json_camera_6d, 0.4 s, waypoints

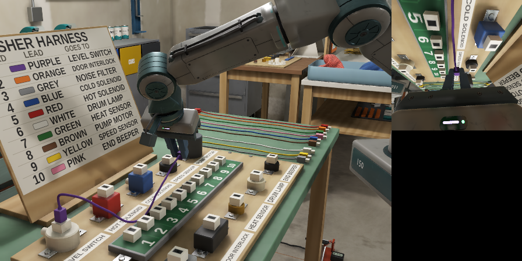R -36 47 931, 16 65 74, -95 -10 29, 13. Base. Camera 417, 0 -95 -30
{"arm": {"position": [-0.036, 0.047, 0.931], "rotation": [-0.264, 0.753, -0.603, -0.952, -0.102, 0.289], "gripper": 0.013}, "base": [0.000, 0.000, 0.000]}

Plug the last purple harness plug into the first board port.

{"arm": {"position": [-0.057, 0.021, 0.847], "rotation": [-0.351, 0.400, -0.846, -0.936, -0.135, 0.325], "gripper": 0.000}, "base": [0.000, 0.000, 0.000]}
